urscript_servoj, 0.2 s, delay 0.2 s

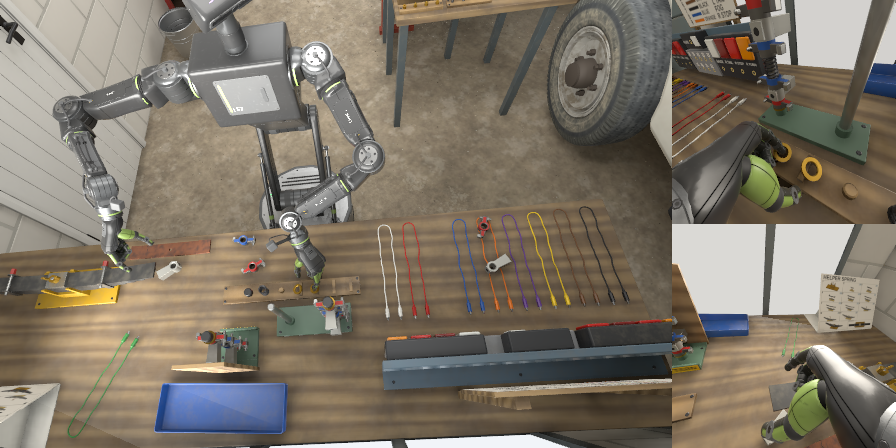R joints 83 80 -87 111 57 -53 85, 520 -373 208, 25 36 -90, 83 -56 0, 55, tips 15 -1 124, 15 95 125, 7 43 74, -10 40 66, -21 39 59. L joints 68 27 -95 89 23 -76 137, 590 106 38, 35 -29 -89, -65 -76 0, 32, tips 15 -14 125, 15 -79 125, 6 -43 74, -10 -40 66, -22 -39 60. Torso joints 442. Base. Camera 908 307 1167, -41 -8 -91, 5 99 -11
servoj([1.4551, 1.3977, -1.5155, 1.9412, 1.0003, -0.9181, 1.4866]) # right
rq_move(109) # right
set_thumb([0.015, -0.001, 0.124]) # right
set_index([0.015, 0.095, 0.125]) # right
set_middle([0.007, 0.043, 0.074]) # right
set_ring([-0.010, 0.040, 0.066]) # right
set_little([-0.021, 0.039, 0.059]) # right
servoj([1.1813, 0.4643, -1.6567, 1.5510, 0.4082, -1.3179, 2.3932]) # left
rq_move(170) # left
set_thumb([0.015, -0.014, 0.125]) # left
set_index([0.015, -0.079, 0.125]) # left
set_middle([0.006, -0.043, 0.074]) # left
set_ring([-0.010, -0.040, 0.066]) # left
set_little([-0.022, -0.039, 0.060]) # left
set_torso([0.442])
set_base([0.000, 0.000, 0.0000])

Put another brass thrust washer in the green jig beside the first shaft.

set_little([-0.021, 0.039, 0.060]) # right
servoj([1.1747, 0.4787, -1.6565, 1.5514, 0.4023, -1.3021, 2.3908]) # left
set_little([-0.021, -0.039, 0.060]) # left
set_base([0.000, 0.000, 0.0001])
